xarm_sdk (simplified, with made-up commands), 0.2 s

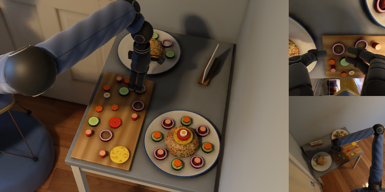R 586 -538 60, -1 0 -100, -79 -61 1, 51, tips 0 -38 161, 15 36 163, -15 36 162. Base. Camera 54 -1270 1181, 36 48 -80, 81 -58 2
arm.set_servo_cartesian([585.6, -538.1, 60.3, 179.6, 0.1, -52.6])
arm.set_gripper_position(287)
arm.move_thumb(0.0, -38.1, 161.3)
arm.move_index(15.2, 36.2, 162.7)
arm.move_middle(-15.2, 35.5, 162.4)
base.move(0.0, 0.0, 0.0)

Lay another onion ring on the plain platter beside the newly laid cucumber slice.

arm.set_servo_cartesian([581.7, -539.1, 60.8, 179.7, -0.1, -44.6])
arm.move_thumb(0.0, -38.2, 161.3)
arm.move_index(15.2, 36.6, 162.3)
arm.move_middle(-15.2, 35.9, 162.5)
